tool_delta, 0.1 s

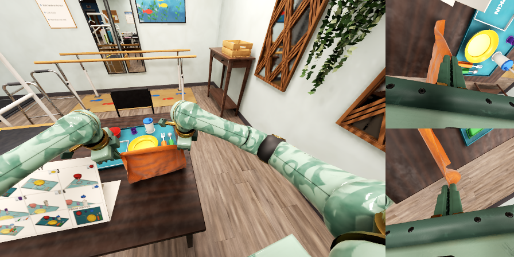R -35 413 375, -7 96 27, 5 -27 96, 2. L -303 413 323, -3 96 29, -33 -28 90, 2. Base. Head -18 40. Camera 678, 0 64 77, 100 0 0

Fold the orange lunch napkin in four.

R503543490493498492502 L501543488493503510498 B500500500
